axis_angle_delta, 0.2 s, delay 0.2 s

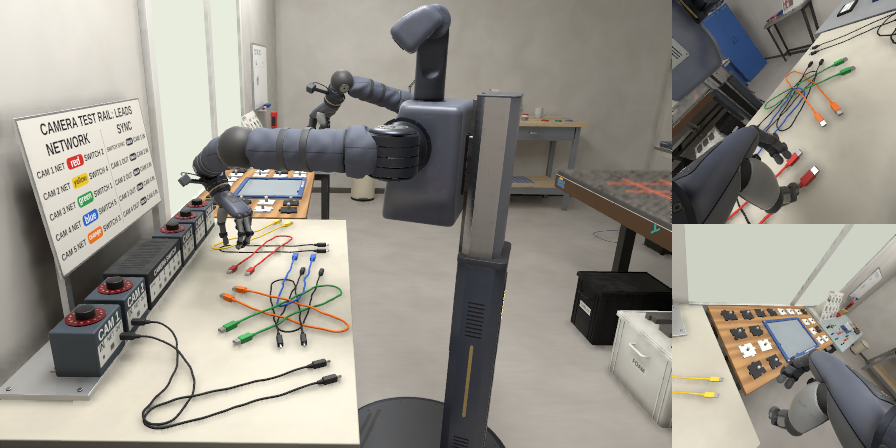R 497 -359 299, 4 6 -100, 82 -58 0, 33, tips 15 22 125, 24 71 125, 6 71 125, -10 40 66, -21 39 60. L 527 128 83, 1 7 -100, 99 -11 0, 34, tips 15 -22 124, 24 -71 126, 6 -71 126, -10 -40 66, -21 -39 60. Base. Camera -194 1179 544, 35 -88 -31, -93 -38 1

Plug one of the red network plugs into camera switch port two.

right position: 0.0 0.0 0.0; thumb: 0.0 0.0 0.0; index: 0.0 -0.1 0.0; middle: 0.0 0.0 0.0; ring: 0.0 0.0 0.1; little: 0.0 0.0 0.0
left position: 0.0 0.1 -3.1; rotation: -0.02 0.00 1.00 13.8; gripper: 3.4; thumb: 0.0 0.0 0.0; index: -0.1 0.1 0.0; middle: 0.0 0.0 0.0; ring: 0.0 0.0 0.0; little: 0.0 0.0 0.0
base: 0.0 0.0 0.0
